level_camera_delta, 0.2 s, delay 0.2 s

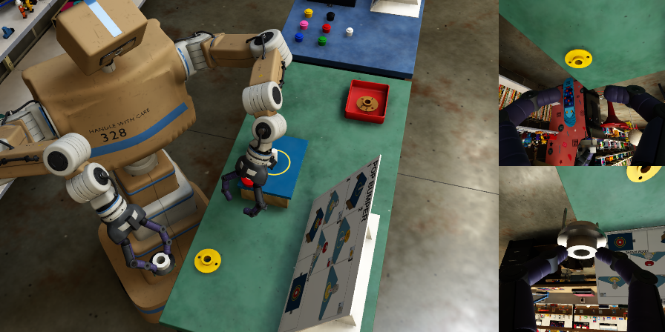R -246 988 511, 49 81 -31, 53 0 85, 31, tips 0 -24 145, 0 24 146. L -79 1061 689, -38 84 -39, 72 0 -70, 45, tips 0 31 130, 0 -30 131. Base. Camera 1215, -3 79 61, 100 4 0

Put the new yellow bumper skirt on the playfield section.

R499499500500500500486t500512496i500483494 L500500500500500500499t500500500i500500500 B501494484
